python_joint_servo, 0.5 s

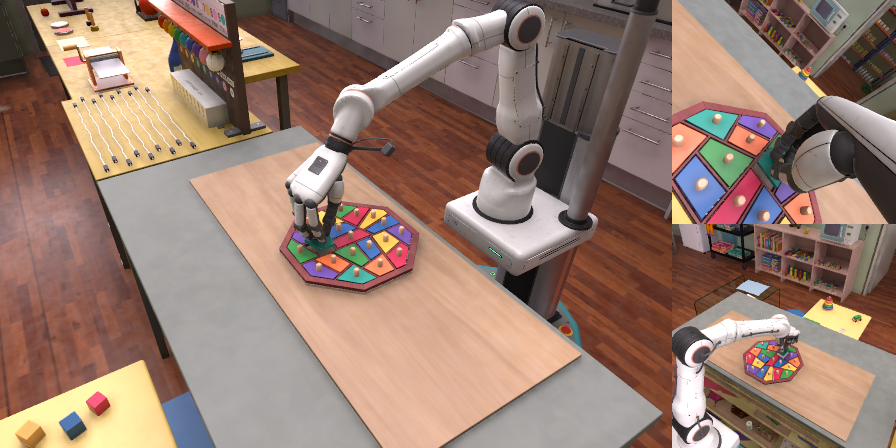R joints 10 6 108 15 39 -51, 646 -30 67, 0 -1 -100, 97 24 0, 2, tips 22 54 177, 34 76 178, 9 77 178, -14 58 87, -31 57 78. Torso joints 376. Base. Camera 1097 796 797, -41 -69 -60, -85 52 -1
arm.servo_j([0.175, 0.112, 1.886, 0.270, 0.683, -0.898])
arm.gripper.move(0.002)
arm.move_thumb(0.022, 0.054, 0.177)
arm.move_index(0.034, 0.076, 0.178)
arm.move_middle(0.009, 0.077, 0.178)
arm.move_ring(-0.014, 0.058, 0.087)
arm.move_little(-0.031, 0.057, 0.078)
torso.move(0.376)
base.move(0.000, 0.000, 0.000)

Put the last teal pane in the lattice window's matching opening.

arm.servo_j([0.178, 0.116, 1.891, 0.278, 0.676, -0.905])
arm.gripper.move(0.000)
arm.move_thumb(0.022, 0.058, 0.176)
arm.move_index(0.034, 0.074, 0.177)
arm.move_middle(0.009, 0.075, 0.177)
arm.move_ring(-0.014, 0.058, 0.086)
arm.move_little(-0.030, 0.057, 0.078)
